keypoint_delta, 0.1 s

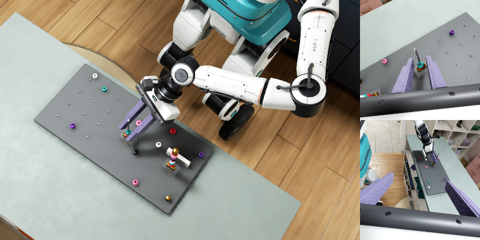R -135 957 955, 43 57 -70, -81 -10 -58, 128. L -10 1253 501, -54 77 -34, -53 0 85, 30. Camera 1344, 10 91 39, 99 -11 0

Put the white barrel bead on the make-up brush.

R500500500 L503499502500500500500500500
